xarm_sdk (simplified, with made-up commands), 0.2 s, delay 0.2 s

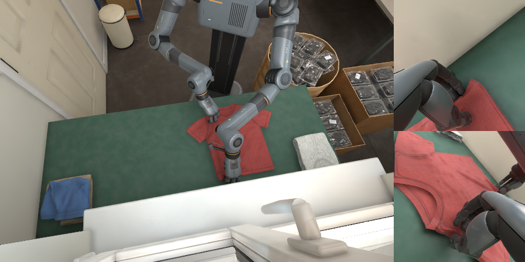R 458 59 16, 2 2 -100, 56 83 2, 16, tips 17 33 122, 25 64 124, 6 66 123, -14 66 121. L 728 223 17, 1 -1 -100, -87 -50 0, 31, tips 16 -19 123, 25 -67 125, 6 -66 125, -14 -66 121. Base. Camera 940 134 974, -36 -11 -93, -33 94 1
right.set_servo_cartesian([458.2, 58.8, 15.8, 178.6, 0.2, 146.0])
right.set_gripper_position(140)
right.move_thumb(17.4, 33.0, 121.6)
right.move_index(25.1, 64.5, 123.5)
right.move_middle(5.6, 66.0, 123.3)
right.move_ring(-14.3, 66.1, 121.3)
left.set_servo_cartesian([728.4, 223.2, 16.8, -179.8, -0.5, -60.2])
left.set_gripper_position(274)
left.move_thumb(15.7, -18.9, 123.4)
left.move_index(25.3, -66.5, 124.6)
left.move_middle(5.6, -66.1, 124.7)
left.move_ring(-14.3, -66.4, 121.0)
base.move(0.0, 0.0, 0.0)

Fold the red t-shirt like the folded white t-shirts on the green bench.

right.set_servo_cartesian([460.1, 59.0, 10.6, 178.5, 0.1, 146.0])
right.set_gripper_position(4)
right.move_thumb(19.6, 57.0, 113.1)
right.move_index(23.7, 48.7, 119.2)
right.move_middle(5.6, 55.8, 121.1)
right.move_ring(-14.0, 59.4, 121.3)
left.set_servo_cartesian([729.2, 225.5, 10.5, -179.6, -0.3, -60.1])
left.set_gripper_position(0)
left.move_thumb(20.5, -59.7, 109.5)
left.move_index(23.2, -46.3, 117.2)
left.move_middle(5.6, -53.7, 120.0)
left.move_ring(-13.3, -60.4, 121.0)
base.move(0.1, 0.0, 0.0)
